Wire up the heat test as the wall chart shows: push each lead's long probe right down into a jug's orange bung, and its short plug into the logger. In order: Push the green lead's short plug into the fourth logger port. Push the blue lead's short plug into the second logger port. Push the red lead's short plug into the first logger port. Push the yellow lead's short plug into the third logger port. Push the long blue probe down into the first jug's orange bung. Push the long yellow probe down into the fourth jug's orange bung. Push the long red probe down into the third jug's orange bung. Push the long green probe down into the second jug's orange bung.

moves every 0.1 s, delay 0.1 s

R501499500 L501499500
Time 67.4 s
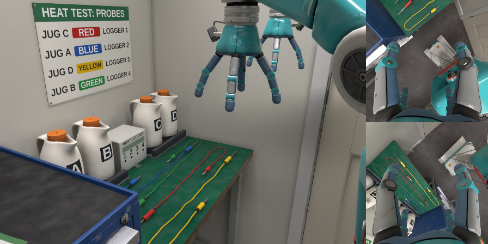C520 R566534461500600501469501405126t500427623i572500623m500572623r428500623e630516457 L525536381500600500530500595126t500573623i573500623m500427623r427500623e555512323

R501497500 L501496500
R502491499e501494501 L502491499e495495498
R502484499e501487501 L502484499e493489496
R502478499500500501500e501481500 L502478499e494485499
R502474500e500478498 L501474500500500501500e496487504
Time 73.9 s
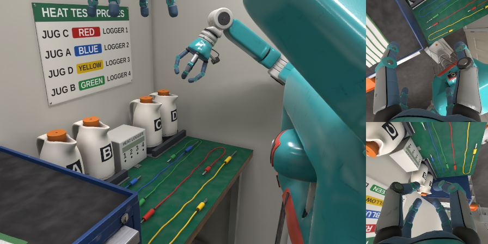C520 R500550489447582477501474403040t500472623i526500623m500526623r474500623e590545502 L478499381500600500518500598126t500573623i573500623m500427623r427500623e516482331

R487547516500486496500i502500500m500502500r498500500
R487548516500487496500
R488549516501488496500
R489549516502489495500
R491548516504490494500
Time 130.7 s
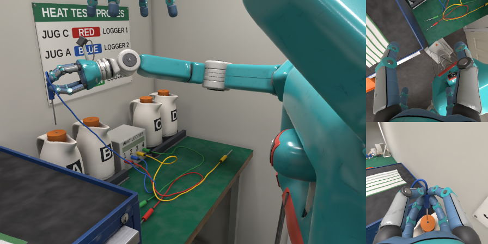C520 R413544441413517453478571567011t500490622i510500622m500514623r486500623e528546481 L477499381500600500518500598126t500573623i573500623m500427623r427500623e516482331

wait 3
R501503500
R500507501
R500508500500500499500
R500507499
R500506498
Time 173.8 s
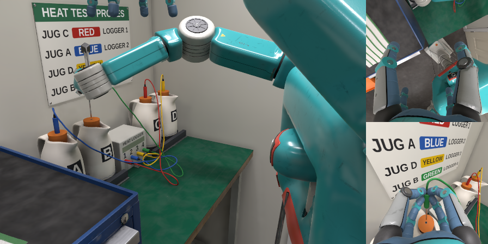C520 R427548468463518591572568515010t500489622i509500622m500513623r485500623e509515449 L477499381500600500518500598126t500573623i573500623m500427623r427500623e516482331

hold
R503498496
R504498493
R502500494
R501503498
R501505501
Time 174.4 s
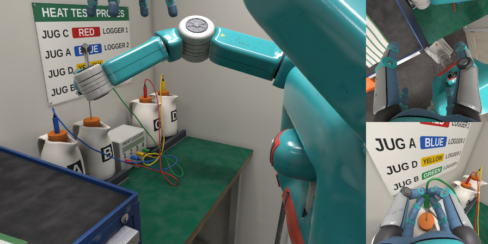C520 R428548465463518591571568515010t500489622i509500622m500513623r485500623e509515448 L477499381500600500518500598126t500573623i573500623m500427623r427500623e516482331

R501505502
R501503501
hold
hold
hold
R501505499
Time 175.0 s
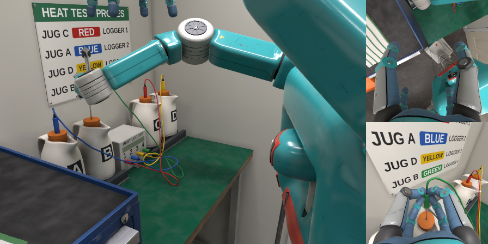C520 R428550466463518591572568515010t500489622i509500622m500513623r485500623e509516448 L477499381500600500518500598126t500573623i573500623m500427623r427500623e516482331

R501513499e498505497
R501520499
R501523499
R501525500
R501527501
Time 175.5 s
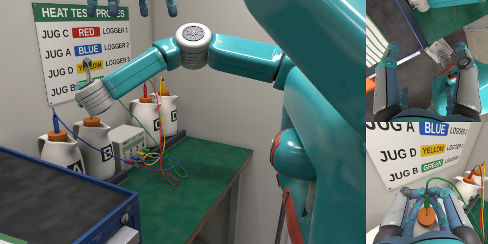C520 R428558466463518591571569515010t500489622i509500622m500513623r485500623e507520447 L477499381500600500518500598126t500573623i573500623m500427623r427500623e516481331

R501531501
R500527501499500499500
R501520501
R501515501
R501513501
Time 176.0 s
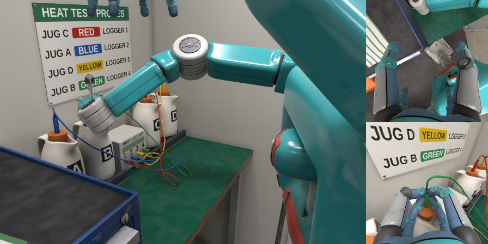C520 R428568465463517591570569516010t500489622i510500622m500513623r485500623e506527446 L478499380500600500518500598126t500573623i573500623m500427623r427500623e516481331

R500514502
hold
hold
hold
R500507502
R500500502
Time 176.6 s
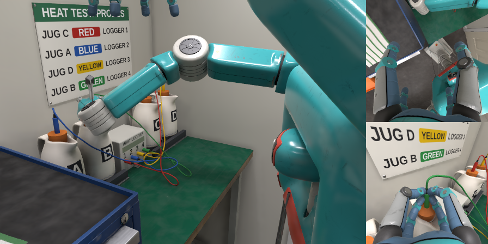C520 R428568465463516592570570516011t500489622i510500622m500513623r485500623e505528446 L478498380500600501518500598126t500573623i573500623m500427623r427500623e516481331

R501497502
R501495501
hold
hold
R501497500500500500500i483500489m500479487
R501498499t500504496i492500494m500488492r513500492
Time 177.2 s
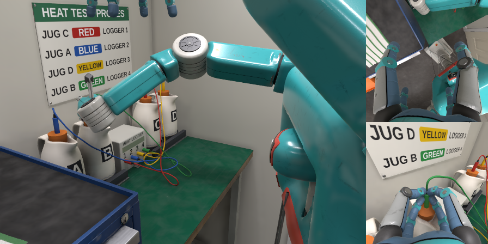C520 R428567466463518591571568515010t500490622i509500621m500513623r485500623e506526447 L477499381500600500518500598126t500573623i573500623m500427623r427500623e516481331

R503498497t500489500i510500500m500505498r496500498
R504497494t500479501i522500502m500518500r484500500
R506495488t500478502i524500502m500520501r482500500
R509495483t500486501i518500502
R515493475i508500500m500508500r493500500
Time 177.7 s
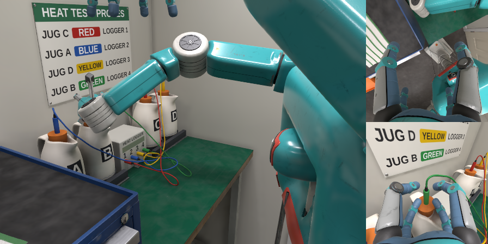C520 R430566462463518591571568515045t500469623i528500623m500528623r471500623e506525446 L477499381500600500518500598126t500573623i573500623m500427623r427500623e516481331

R521491467t500499500
R525489463e500484488
R526488464e500478482
R527487466e502472477
R528488469e503471474
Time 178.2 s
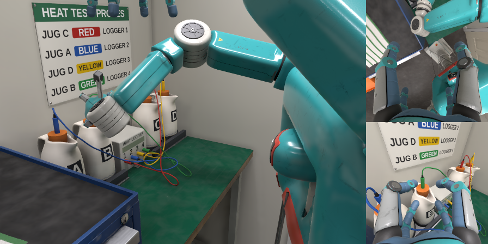C520 R441562444463519591571568515053t500467623i532500623m500533623r467500623e506517441 L477499381500600500518500598126t500573623i573500623m500427623r427500623e516482331

R523491476501500499500e504476477
R515493485e503484482
R507496492500501500500e502492490
hold
R501499500
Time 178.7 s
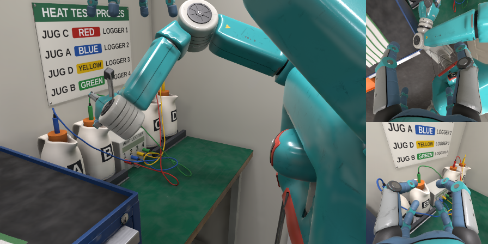C520 R450558434463518591572568515053t500467623i532500623m500533623r467500623e508506430 L477499381500600500518500598126t500573623i573500623m500427623r427500623e516482331

hold
hold
hold
hold
hold
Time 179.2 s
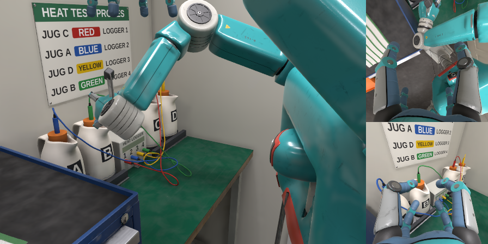C520 R450559434463518591572568515053t500467623i532500623m500533623r467500623e508506430 L477499381500600500518500598126t500573623i573500623m500427623r427500623e516482331

hold
hold
hold
hold
hold
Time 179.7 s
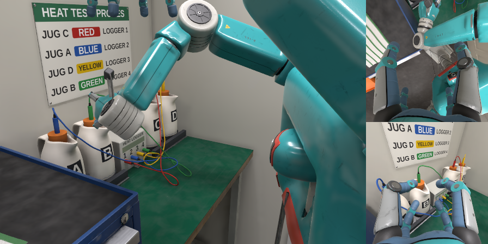C520 R450559434463518591572568515053t500467623i532500623m500533623r467500623e508506430 L477499381500600500518500598126t500573623i573500623m500427623r427500623e516482331

done
